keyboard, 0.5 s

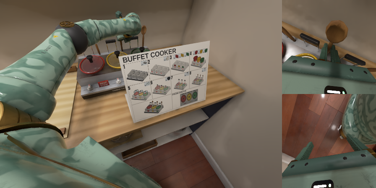R 277 903 -245, -13 97 -22, -87 0 49, 110. L -135 279 712, -46 57 68, 83 0 56, 12. Base. Head 30 50. Camera 1310, 0 77 64, 100 0 0

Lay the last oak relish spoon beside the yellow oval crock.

L> d1 f19 x4
